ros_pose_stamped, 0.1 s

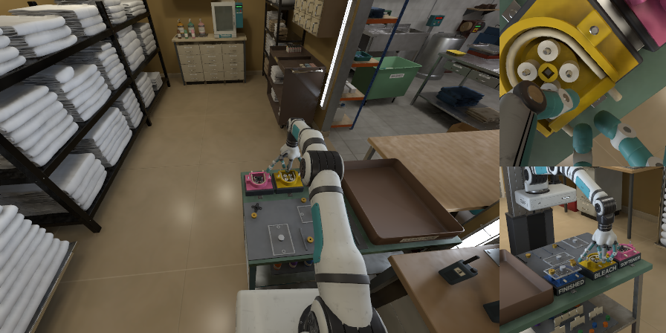R 768 -32 936, -10 5 -99, 99 -4 -10, 21, tips 0 -19 147, 103 -34 137, 11 15 147, -11 15 146, -104 -34 137. Base. Camera 27 185 1673, 72 -2 -70, -2 -100 0
pose: {position: {x: 0.7684, y: -0.0321, z: 0.9358}, orientation: {x: -0.720, y: -0.692, z: 0.019, w: 0.050}}
gripper: {position: 0.0210}
thumb: {thumb_x: 0.0000, thumb_y: -0.0187, thumb_z: 0.1465}
index: {index_x: 0.1032, index_y: -0.0336, index_z: 0.1369}
middle: {middle_x: 0.0110, middle_y: 0.0149, middle_z: 0.1469}
ring: {ring_x: -0.0107, ring_y: 0.0147, ring_z: 0.1462}
little: {little_x: -0.1042, little_y: -0.0341, little_z: 0.1367}
base: {forward: 0.0000, left: 0.0000, turn_left: 0.000}

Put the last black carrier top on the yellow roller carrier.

pose: {position: {x: 0.7643, y: -0.0288, z: 0.9687}, orientation: {x: -0.717, y: -0.695, z: 0.019, w: 0.050}}
gripper: {position: 0.0217}
thumb: {thumb_x: 0.0000, thumb_y: -0.0188, thumb_z: 0.1461}
index: {index_x: 0.1114, index_y: -0.0361, index_z: 0.1303}
middle: {middle_x: 0.0112, middle_y: 0.0150, middle_z: 0.1470}
ring: {ring_x: -0.0106, ring_y: 0.0149, ring_z: 0.1463}
little: {little_x: -0.1124, little_y: -0.0362, little_z: 0.1300}
base: {forward: 0.0001, left: 0.0001, turn_left: 0.000}
